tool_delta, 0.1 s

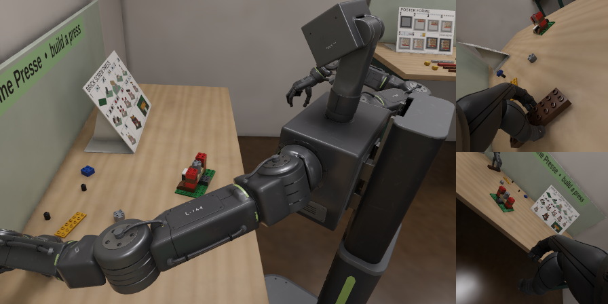R 317 536 1159, 0 100 0, -100 0 1, 40, tips 13 13 105, 20 65 105, 5 65 105, -9 34 55, -18 33 50. L -380 717 510, -1 100 0, -15 0 -99, 34, tips 12 -16 104, 20 -63 105, 6 -63 105, -9 -34 56, -18 -33 50. Base. Camera 737, 4 56 83, 100 -8 0

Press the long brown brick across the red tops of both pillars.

R500500500500500500499t500500500m500501501r500500500l501500499 L500500500500500500492t500496500i500505500m500504500r500500500l500500500 B500500500
